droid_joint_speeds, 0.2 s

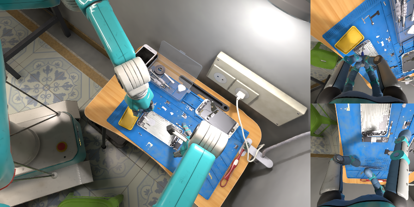R joints 104 59 -77 76 94 -85 48, 640 -271 80, 0 0 -100, 99 -14 0, 16, tips 0 -15 111, 93 0 111, 0 14 111, -95 0 110. L joints 122 18 -85 72 -85 78 130, 538 -88 99, 9 -7 -99, 65 76 1, 4, tips 0 9 123, 8 0 123, 0 -9 123, -10 0 123. Torso joints 43. Base. Camera 474 -329 785, 15 33 -93, 95 -30 5

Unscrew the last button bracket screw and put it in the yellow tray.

[0.00, 0.00, 0.00, 0.00, 0.00, 0.00, 0.00, 0.87, 0.000, 0.000, 0.000, 0.000, 0.000, 0.000, 0.000, 0.000, 0.000, 0.000, 0.000, 0.000, 0.00, 0.00, 0.00, 0.00, 0.00, 0.00, 0.00, 1.00, 0.000, 0.000, 0.000, 0.000, 0.000, 0.000, 0.000, 0.000, 0.000, 0.000, 0.000, 0.000, 0.000, 0.000, 0.000, 0.00]
